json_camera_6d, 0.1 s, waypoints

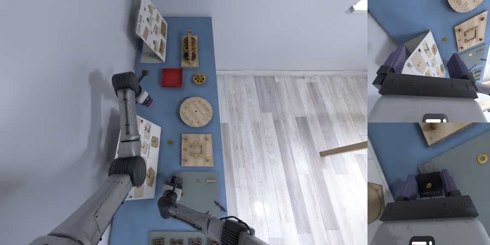R -46 326 886, 20 -36 91, 96 26 -10, 55. L -190 -104 762, 17 28 95, 81 51 -30, 94. Base. Head 0 69. Camera 983, 0 -36 -93
{"right": {"position": [-0.046, 0.326, 0.886], "rotation": [0.203, -0.895, -0.396, 0.959, 0.263, -0.103], "gripper": 0.055}, "left": {"position": [-0.190, -0.104, 0.762], "rotation": [0.567, -0.813, 0.133, 0.805, 0.512, -0.299], "gripper": 0.094}, "base": [0.000, 0.000, 0.000], "head": [0.001, 1.202]}

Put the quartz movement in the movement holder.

{"right": {"position": [-0.046, 0.323, 0.877], "rotation": [0.203, -0.896, -0.396, 0.959, 0.263, -0.104], "gripper": 0.045}, "left": {"position": [-0.190, -0.104, 0.762], "rotation": [0.567, -0.813, 0.133, 0.805, 0.512, -0.299], "gripper": 0.094}, "base": [0.000, 0.000, 0.000], "head": [0.009, 1.195]}
